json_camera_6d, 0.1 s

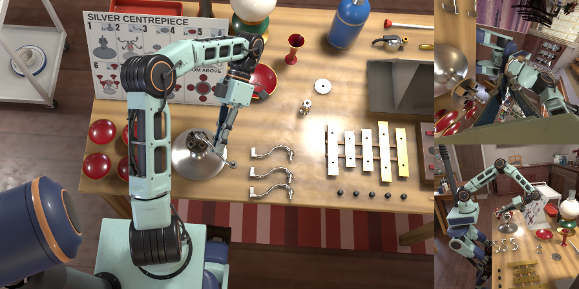R 3 5 1254, -28 96 9, 45 21 -87, 6. Base. Camera 1381, 1 -35 -94
{"arm": {"position": [0.003, 0.005, 1.254], "rotation": [0.849, 0.198, 0.489, 0.450, 0.213, -0.867], "gripper": 0.006}, "base": [0.000, 0.000, 0.000]}

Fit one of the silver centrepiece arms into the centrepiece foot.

{"arm": {"position": [0.000, 0.016, 1.275], "rotation": [0.802, 0.284, 0.525, 0.471, 0.240, -0.849], "gripper": 0.007}, "base": [0.000, 0.000, 0.000]}
